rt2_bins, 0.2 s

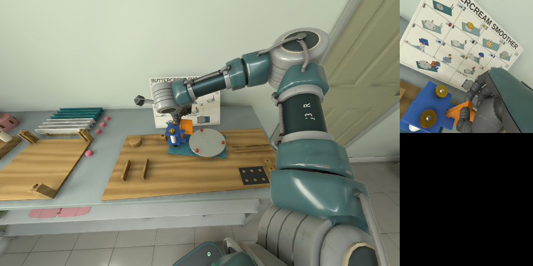R 566 -185 173, 5 -9 -100, 80 -59 9, 1, tips 18 34 107, 19 56 108, 6 45 63, -10 43 56, -22 42 51. Base. Head -29 46. Camera 125 -42 564, 61 -33 -72, -48 -88 0

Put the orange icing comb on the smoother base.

0 129 128 127 128 128 128 254 128 128 128 128 128 128 128 128 128 128 128 128 128 128 128 128 128 128 128 128
